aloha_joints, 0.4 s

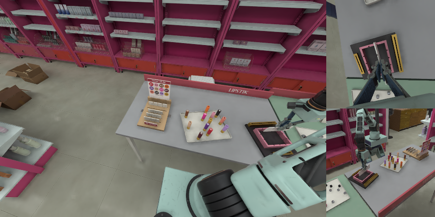R joints 59 46 22 75 -18 62 -140, 444 -428 125, 0 0 -100, 96 27 0, 2. Torso joints 361. Base. Camera -5 150 672, 62 14 -77, 22 -98 0
[1.028, 0.805, 0.379, 1.316, -0.307, 1.083, -2.450, 0.01, 0.361, 0.000, 0.000, 0.000]

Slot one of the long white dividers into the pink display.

[1.030, 0.846, 0.368, 1.312, -0.323, 1.040, -2.458, 0.00, 0.361, 0.000, 0.000, 0.000]
